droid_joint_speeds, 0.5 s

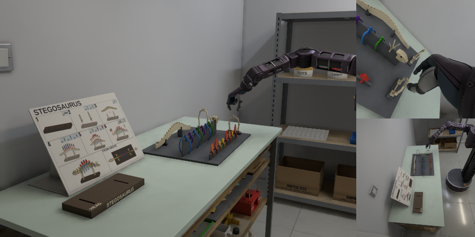R joints 101 16 -120 68 76 -46 61, 663 -50 141, 0 0 -100, 100 6 0, 15, tips 13 20 104, 13 59 105, 5 37 62, -8 34 56, -18 33 50. Torso joints 666. Base. Camera 71 1562 474, 48 -85 -22, -87 -49 0

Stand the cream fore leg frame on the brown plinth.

[-0.06, 0.00, -0.01, -0.01, -0.06, 0.05, 0.02, 0.81, 0.000, 0.000, 0.000, 0.000, 0.000, 0.000, 0.000, 0.000, 0.000, 0.000, 0.000, 0.000, 0.000, 0.000, 0.000, 0.000, 0.000, 0.000, 0.000]
